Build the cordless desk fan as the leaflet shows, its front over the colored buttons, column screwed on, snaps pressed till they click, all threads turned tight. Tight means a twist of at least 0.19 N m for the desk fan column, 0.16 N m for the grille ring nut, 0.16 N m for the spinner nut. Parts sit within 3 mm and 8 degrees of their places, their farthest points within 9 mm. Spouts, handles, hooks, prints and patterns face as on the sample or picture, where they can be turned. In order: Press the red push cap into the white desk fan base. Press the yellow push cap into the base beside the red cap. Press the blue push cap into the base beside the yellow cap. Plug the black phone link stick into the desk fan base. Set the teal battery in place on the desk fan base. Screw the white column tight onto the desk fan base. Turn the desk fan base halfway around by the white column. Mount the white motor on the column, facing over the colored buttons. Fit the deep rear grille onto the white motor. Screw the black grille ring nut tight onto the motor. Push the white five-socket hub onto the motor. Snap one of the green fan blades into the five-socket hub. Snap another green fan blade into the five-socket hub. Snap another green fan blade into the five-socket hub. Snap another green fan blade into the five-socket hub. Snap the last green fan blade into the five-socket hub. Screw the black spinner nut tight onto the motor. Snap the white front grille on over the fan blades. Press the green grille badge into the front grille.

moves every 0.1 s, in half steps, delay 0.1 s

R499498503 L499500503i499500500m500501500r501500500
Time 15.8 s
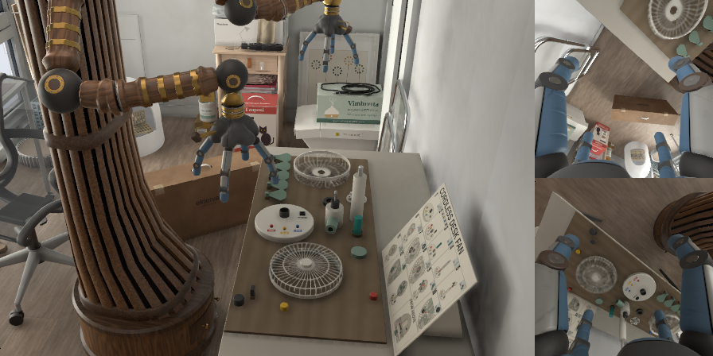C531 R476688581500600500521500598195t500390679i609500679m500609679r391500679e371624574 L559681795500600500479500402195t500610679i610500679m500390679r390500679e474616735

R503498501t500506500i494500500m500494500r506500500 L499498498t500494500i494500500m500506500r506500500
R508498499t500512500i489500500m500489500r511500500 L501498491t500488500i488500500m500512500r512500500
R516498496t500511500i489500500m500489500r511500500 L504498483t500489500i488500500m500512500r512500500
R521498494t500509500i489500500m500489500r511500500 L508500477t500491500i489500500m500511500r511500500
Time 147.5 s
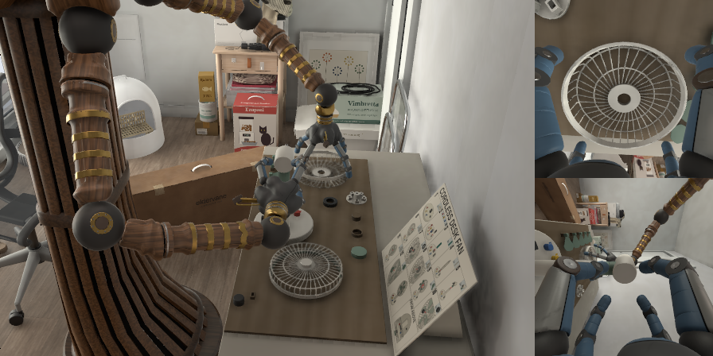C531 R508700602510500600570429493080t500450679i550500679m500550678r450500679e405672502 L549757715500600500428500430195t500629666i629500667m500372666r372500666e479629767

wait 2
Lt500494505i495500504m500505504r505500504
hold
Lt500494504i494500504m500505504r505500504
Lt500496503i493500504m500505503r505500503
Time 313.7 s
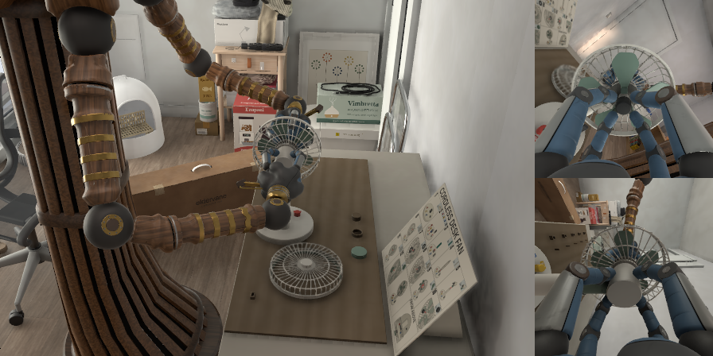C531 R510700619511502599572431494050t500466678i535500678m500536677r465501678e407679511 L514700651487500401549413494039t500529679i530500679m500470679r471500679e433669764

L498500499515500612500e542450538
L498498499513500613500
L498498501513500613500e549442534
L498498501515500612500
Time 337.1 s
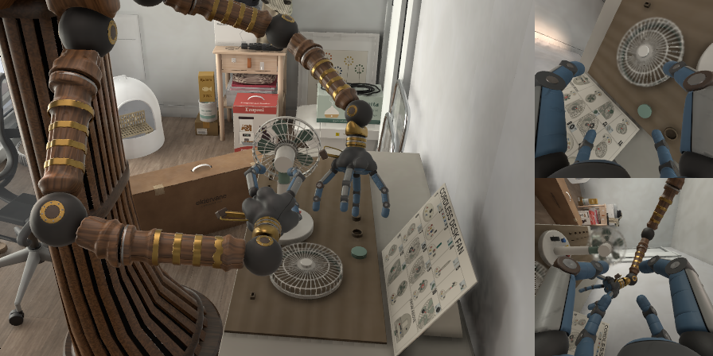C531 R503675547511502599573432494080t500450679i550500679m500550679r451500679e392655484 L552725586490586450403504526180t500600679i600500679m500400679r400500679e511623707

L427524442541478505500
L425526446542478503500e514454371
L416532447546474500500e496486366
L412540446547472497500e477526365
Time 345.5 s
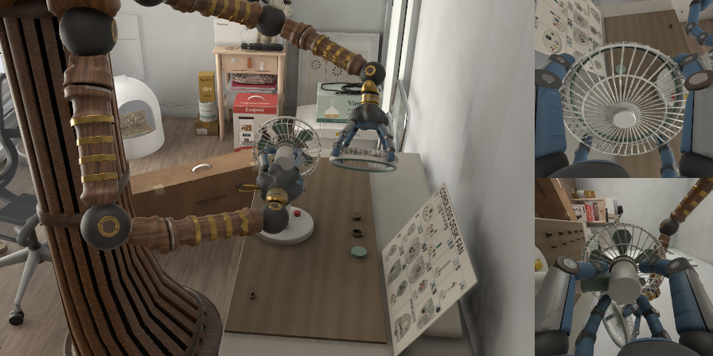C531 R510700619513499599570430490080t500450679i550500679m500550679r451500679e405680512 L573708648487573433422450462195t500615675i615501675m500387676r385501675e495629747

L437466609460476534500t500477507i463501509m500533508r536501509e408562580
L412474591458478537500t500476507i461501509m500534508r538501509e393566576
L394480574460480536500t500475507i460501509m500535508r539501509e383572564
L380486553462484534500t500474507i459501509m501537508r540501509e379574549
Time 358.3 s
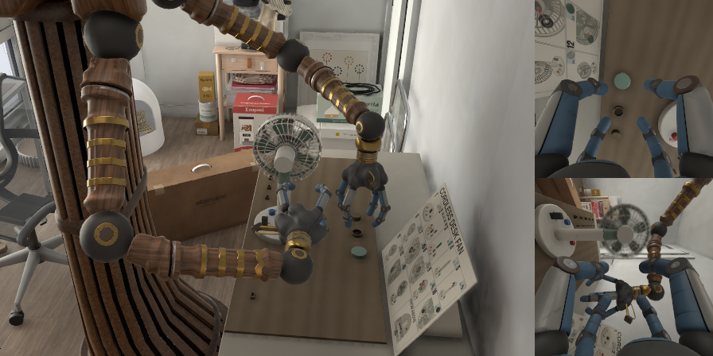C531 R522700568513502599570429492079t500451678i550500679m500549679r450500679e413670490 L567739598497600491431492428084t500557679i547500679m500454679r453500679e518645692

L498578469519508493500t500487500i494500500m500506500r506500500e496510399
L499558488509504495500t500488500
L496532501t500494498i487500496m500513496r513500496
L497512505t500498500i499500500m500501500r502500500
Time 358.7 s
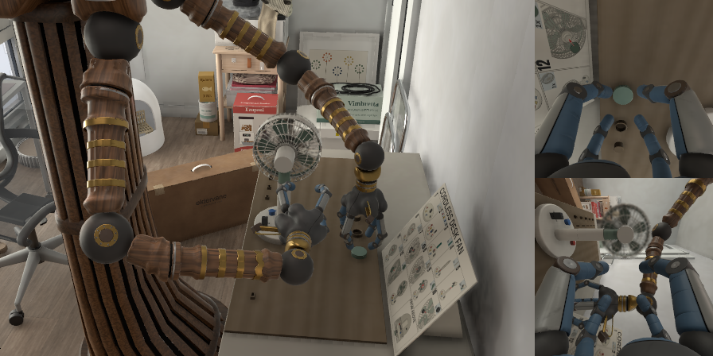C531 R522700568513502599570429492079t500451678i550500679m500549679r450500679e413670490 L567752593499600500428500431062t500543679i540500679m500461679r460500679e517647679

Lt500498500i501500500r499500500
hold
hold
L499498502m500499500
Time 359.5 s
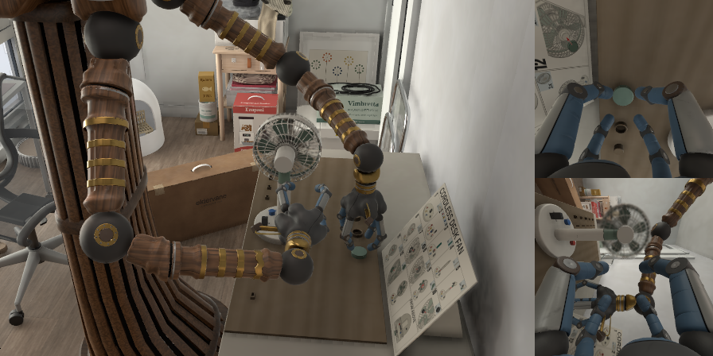C531 R522700568513502599570429492079t500451678i550500679m500549679r450500679e413670490 L568752594500600500428500431062t500541679i540500679m500460679r459500679e517648679

hold
hold
Le506490490
L496498501e518472489
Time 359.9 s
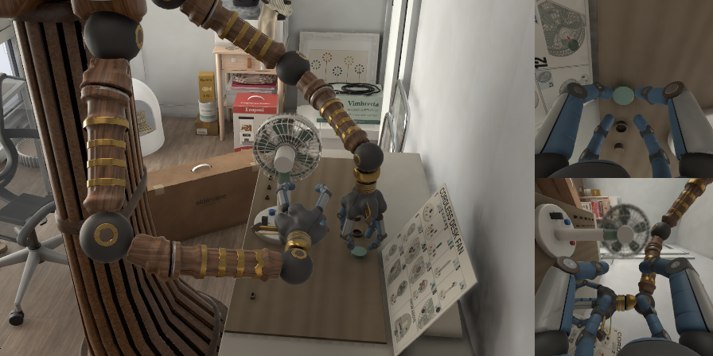C531 R522700568513502599570429492079t500451678i550500679m500549679r450500679e413670490 L568752594500600500428500431062t500541679i540500679m500460679r459500679e517647679

Le525460487
L499498502e525458485
Le522458483
Le520460482
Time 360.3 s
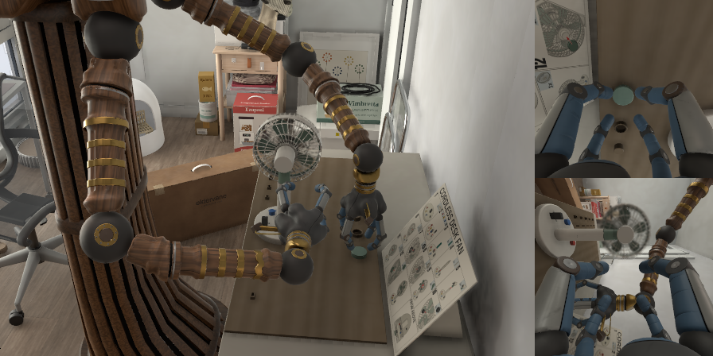C531 R522700568513502599570429492079t500451678i550500679m500549679r450500679e413670490 L568752594500600500428500431062t500541679i540500679m500459679r459500679e523638678

Le519458478
Le518458474
Le512468478
hold
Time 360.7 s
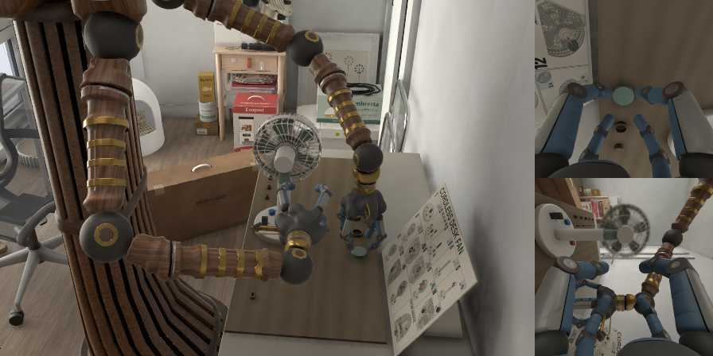C531 R522700568513502599570429492079t500451678i550500679m500549679r450500679e413670490 L568752594500600500428500430062t500541679i540500679m500459679r459500679e527629675

hold
hold
hold
L498510501
L498524501
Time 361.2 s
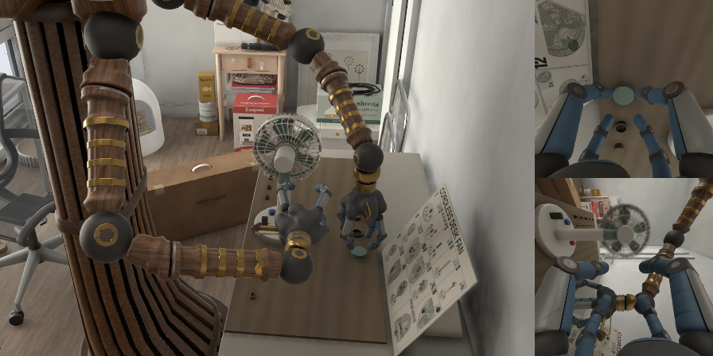C531 R522700568513502599570429492079t500451678i550500679m500549679r450500679e413670490 L568752594500600500428500430062t500541679i540500679m500459679r459500679e526629674

L498536499
L500540500
L498534501
L499518502
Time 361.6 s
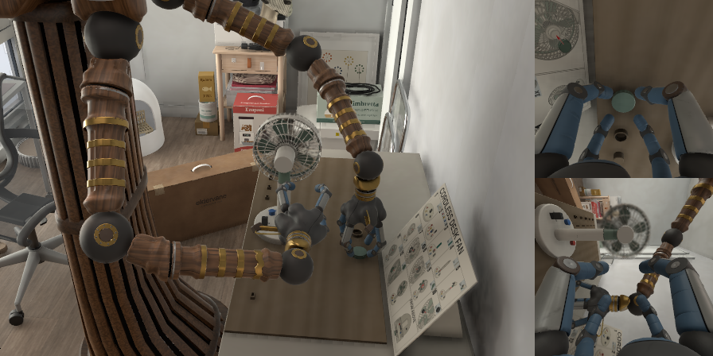C531 R522700568513502599570429492079t500451678i550500679m500549679r450500679e413670490 L568761593499600500428500431062t500541679i540500679m500459679r459500679e523635670

hold
L499500502
L499498502
hold
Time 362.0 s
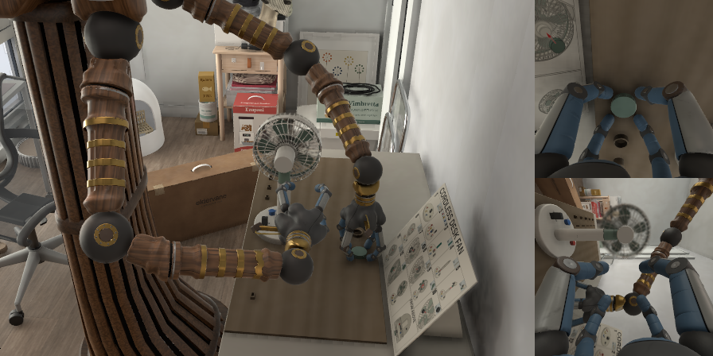C531 R522700568513502599570429492079t500451678i550500679m500549679r450500679e413670490 L568762593500600500428500431062t500541679i540500679m500460679r459500679e523636670

Lt500498500i497500500m500503500r503500500
Lt500495500i495500500m500505500r505500500
Lm500505500
Lt500495500i495500500m500505500r505500500
Lt500495500i495500500m500505500r505500500
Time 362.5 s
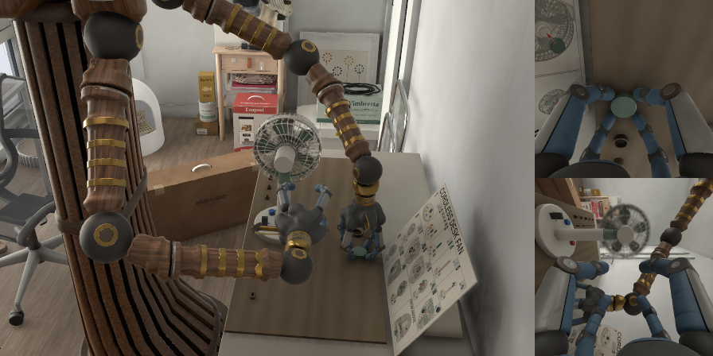C531 R522700568513502599570429492079t500451678i550500679m500549679r450500679e413670490 L568762593500600500428500431052t500536679i536500679m500464679r464500679e523636670

Lt500495500i495500500m500505500r505500500
Lt500495500i495500500m500505500r505500500
Lt500500501i495500500m500501500r505500500
Lt500495498i493500497m500508497r507500497
Lt500486493i479500489m500522489r520500489
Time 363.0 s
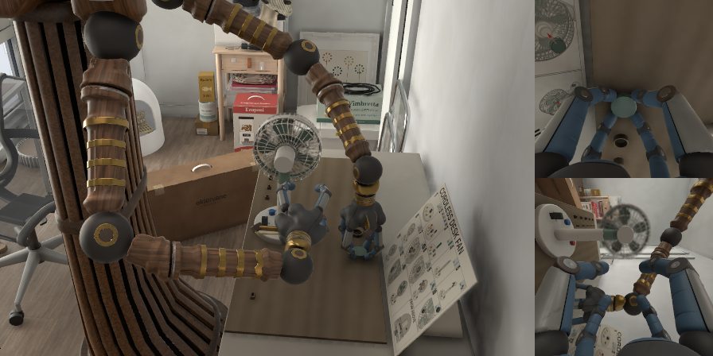C531 R522700568513502599570429492079t500451678i550500679m500549679r450500679e413670490 L568762593500600500428500431045t500532679i532500680m500468679r468500680e523635670

Lt500477487i468500481m500533481r532500481
Lt500476486i465500479m500535479r534500479
R497498505
R493498512 L499490502e504492491
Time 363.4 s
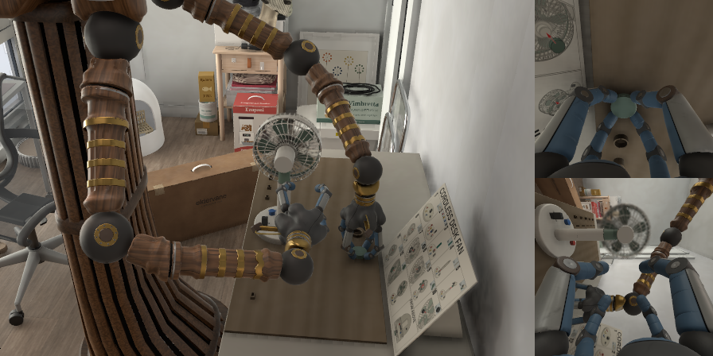C531 R522700568513502599570429492079t500451678i550500679m500549679r450500679e412670490 L568762593500600500428500431041t500530678i530500678m500469678r470499678e523636670

R486498525 L499478502t500478488r533501481
R475498551500502500500 L498458501
R462498577e468516519 L497436503
R449496606500504500500e460516522 L497414505
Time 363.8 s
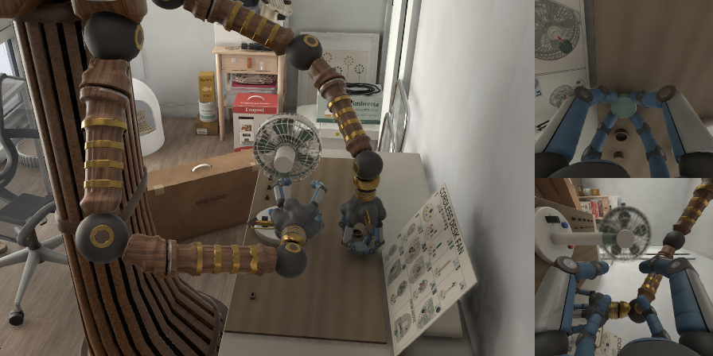C531 R518700578514502599570430491079t500451678i550500679m500549679r450500679e407673492 L568754593500600500428500431041t500530678i530500678m500469678r470500678e526629674

R445496622500504500500e469504509 L499402513
R453498628500504500500e491498498 L503404541499500502500
R466500624499504502500e515496494 L508414573493502504500e518446593
R486502604e538498494 L508432595483502507500e508452623
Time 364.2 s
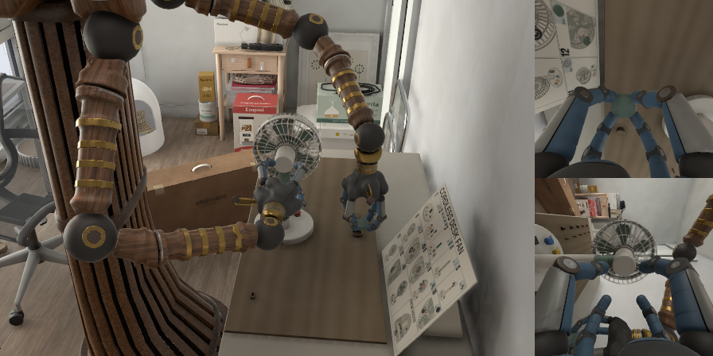C531 R508699605517502598571430489079t500451678i550500679m500549679r450500679e404673493 L568734601500600497428498431041t500530678i530500678m500469678r470500678e531616689

R501502583e543506505 L506444604477500508500e490470640
R506502559e535512513 L503454605472498510500e471494647
R504500536e522510511 L496458605470494511500e455510650
R501498518e514506506 L493462606468492513500e441522643
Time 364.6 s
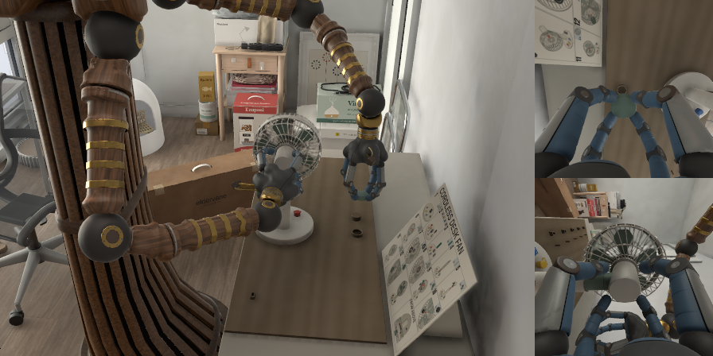C531 R509700618517502598571430489079t500451678i550500679m500549679r450500679e410675495 L569723623495597478429481432041t500530678i530500678m500469678r470500678e526612721

R498498509e509504504 L486466604465484516500e428534637
Re507502502 L481470603464476520500e414544628
R498500501 L473474603463470525500e403556615
L463474606460464534500e388566604
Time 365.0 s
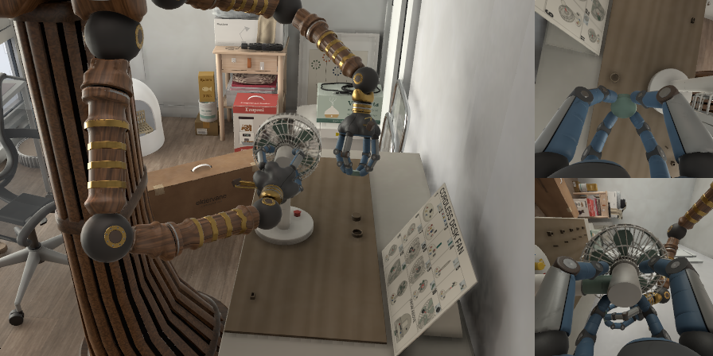C531 R509700619518502598571430489079t500451678i550500679m500549679r450500679e411675495 L565716644488587452445454430041t500530678i530500678m500469678r470500678e507620751

L452474603458460541500e378574591
L436476597456456550500e372578576
L422476591454454559500e365582559
L405476577453456569500e364578542
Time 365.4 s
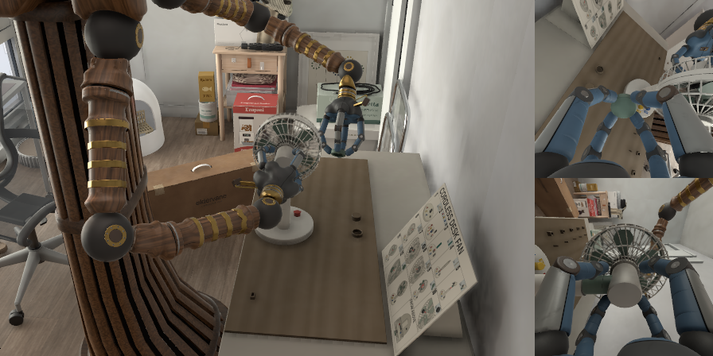C531 R509700619518502598571430489079t500451678i550500679m500549679r450500679e411675495 L552710665482561423490421440041t500530678i530500678m500469678r470500678e478635769

L390476560451460578500e366572527
L383476535452466582500e377566514
L380478509454474581500e390562500
L398482477459486570500
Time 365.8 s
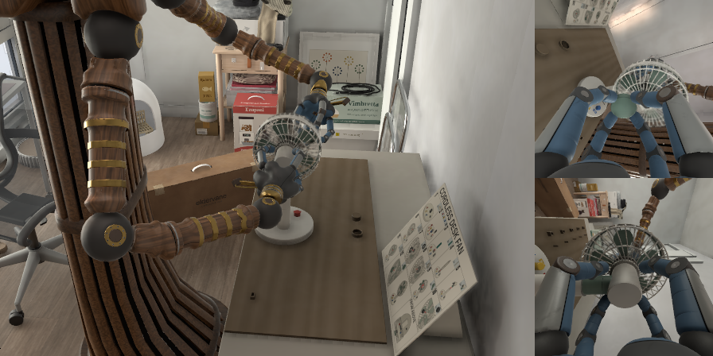C531 R509700620518502598571430489079t500451678i550500679m500549679r450500679e411675495 L528703673482520404551418474041t500530678i530500678m500469678r470500678e450649774

L427488448467494551500
L459494443478500531500e477554463
L482498459
L493500481
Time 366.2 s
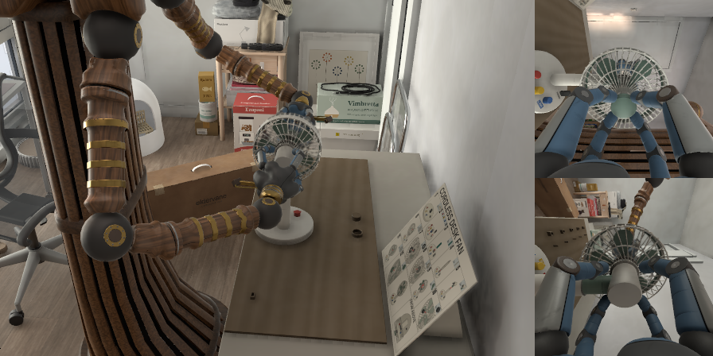C531 R509700619518502598571430489079t500451678i550500679m500549679r450500679e411675495 L518700663483498401571431489041t500530678i530500678m500469678r470500678e442658768

L494500493
Li466499479
hold
hold
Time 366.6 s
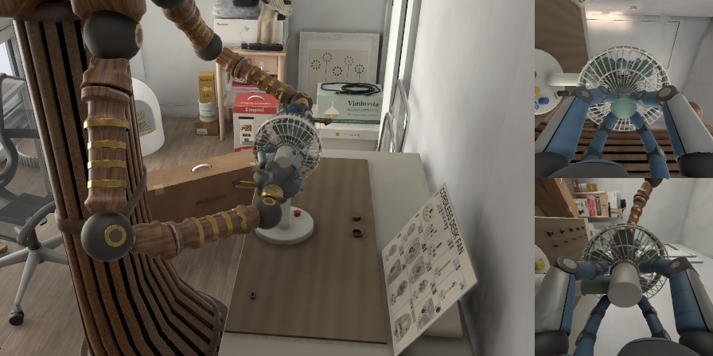C531 R509700619518502598571430489079t500451678i550500679m500549679r450500679e411675495 L517700662482499402571431488041t500530678i530500678m500469678r470500678e442659768

hold
L499500498
R499500498 L499500496
L498500494
hold
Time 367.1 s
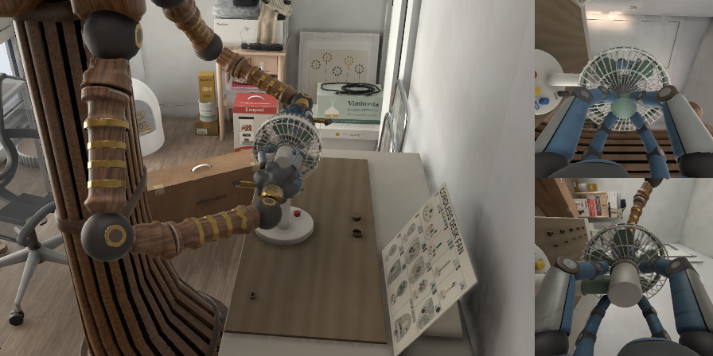C531 R510700619518502598571430489079t500451678i550500679m500549679r450500679e411675495 L517701662482499402571431488041t500530678i530500678m500469678r470500678e442659768

R497498497
hold
Rt500501500i498500500m500499500r502500500
R500498500500496500500t500504500i495500500m500496500r505500500
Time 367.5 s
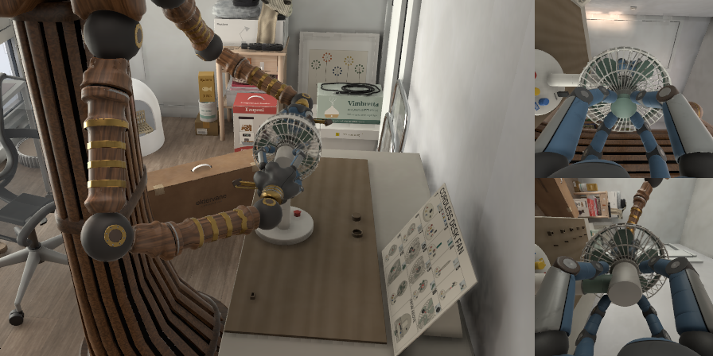C531 R509700619518502598571430489079t500451678i550500679m500549679r450500679e411675495 L517701662482499402571431488041t500530678i530500678m500469678r470500678e442659768

R502498499500494500500
R502498499500494500500t500504500i496500500m500496500r505500500
Rt500504500i496500500m500496500r505500500
Ri496500500m500496500r505500500
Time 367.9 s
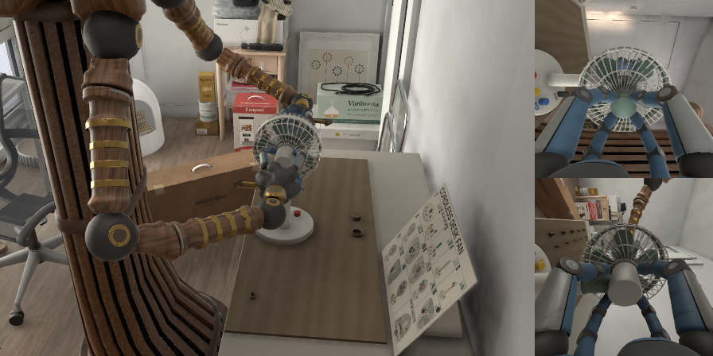C531 R510700619514502599571430492071t500455678i545500679m500545678r456500679e414675495 L517701662482499402571431488041t500530678i530500678m500469678r470500678e442659768

Rt500504500i496500500m500496500r505500500 L496498499
Rt500504500i496500500m500496500r505500500
Ri496500500m500496500r505500500
Rt500504500i496500500m500496500r505500500
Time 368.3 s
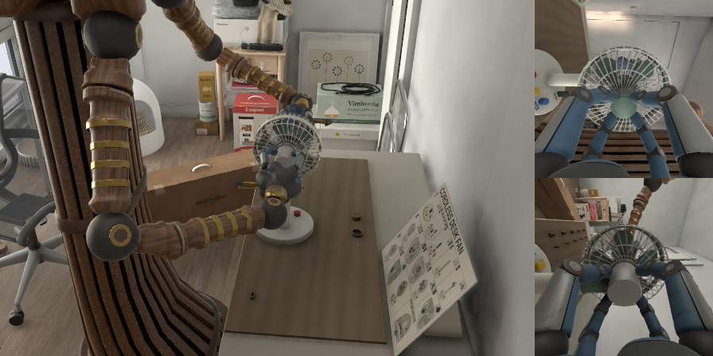C531 R510700619514502599571430492061t500460678i540500679m500541678r461500679e414675495 L517701662482499402571431488041t500530678i530500678m500469678r470500678e442659768

Rt500504501i496500500m500496500r505500500
Ri495500500m500496500r500500499
Rt500504500i501500500m501500500r500500499
Rt500510495i484500493m500484493r518500492
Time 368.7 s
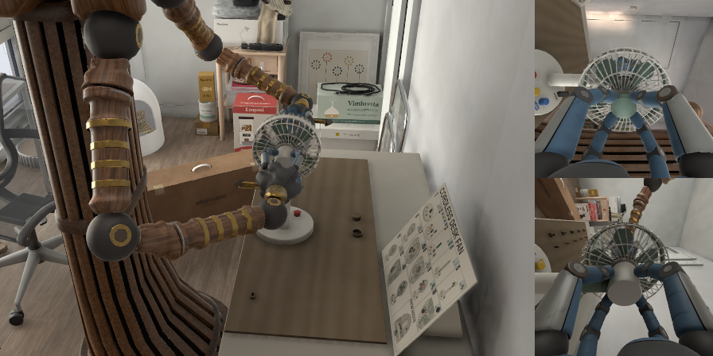C531 R510700619514502599571430492055t500464679i538500679m499538679r463500679e414675495 L517701662482499402571431488041t500530678i530500678m500469678r470500678e442659768

R498500501t500523488i467500482m501467482r537500481
Rt500533480i453500469m500453469r549499468
Rt500531481i454500470m500454470r547499469
Ri455500471m500455471r546499470 L495498497500498500500
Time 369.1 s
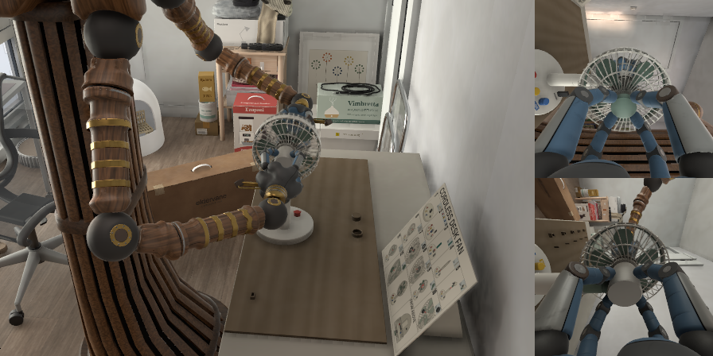C531 R510700619514503599571430492050t500466678i536500678m500536677r466501678e414675495 L517701662482499402571431488041t500530678i530500678m500469678r470500678e442659768

L490496493500494500500
Rt500530482 L485496485500492500500
L486496481498494501500
L491496482498496501500
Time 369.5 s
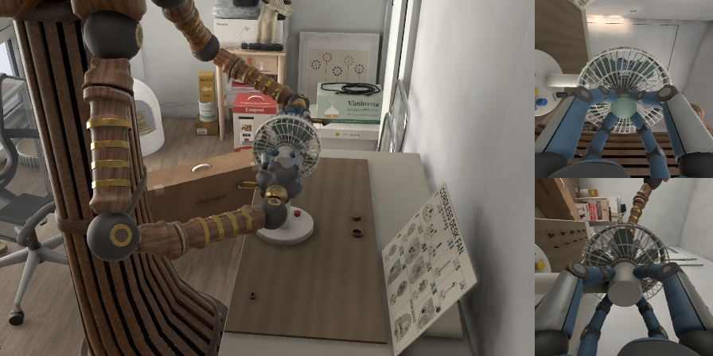C531 R510700619514502599571430492050t500466677i536500678m500536678r466501678e414675495 L515700659487498401572431492041t500530678i530500678m500469678r470500678e437660768

L494498485500498500500i466500479m501535478r532500481
L497498490
hold
L498498499
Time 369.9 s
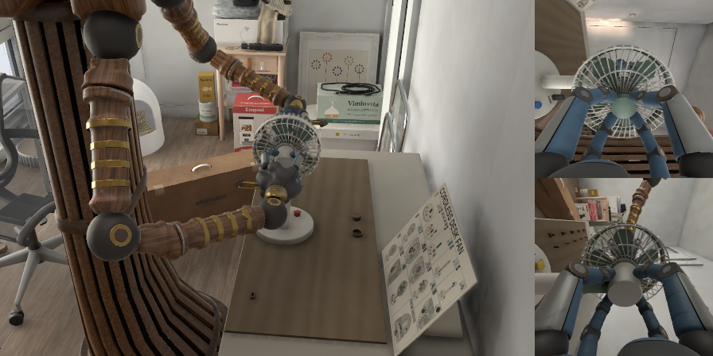C531 R510700619514502599571431492050t500466677i536500678m500536677r466501678e414675495 L515700657488498401572431493040t500530678i530500678m500470678r470499678e436661767

hold
hold
R498498507 L496498487t500474485i461500474m500540474r537501477
R500500515 L495498474t500470482i456500469m500544469r542501472
R499500519 L494498473t500470481i455500468m500545468r543501471
